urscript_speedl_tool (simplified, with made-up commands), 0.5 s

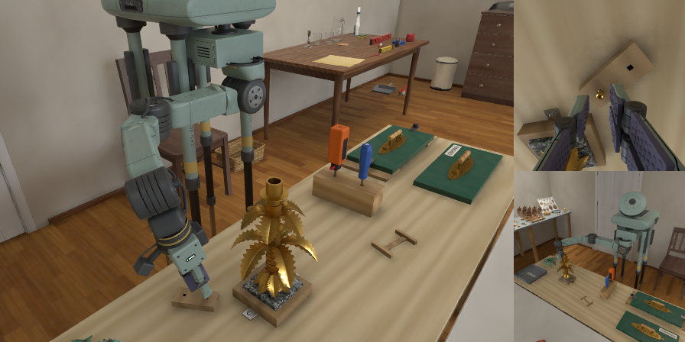R -116 546 529, 21 97 15, -57 0 82, 22. Base. Camera 1367, 0 48 88, 100 1 0

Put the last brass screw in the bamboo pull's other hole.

speedl(in_tool([0.000, 0.001, 0.043, 0.00, 0.00, 0.00]), a=5)
rq_move(208)
set_base([0.000, 0.000, 0.000])
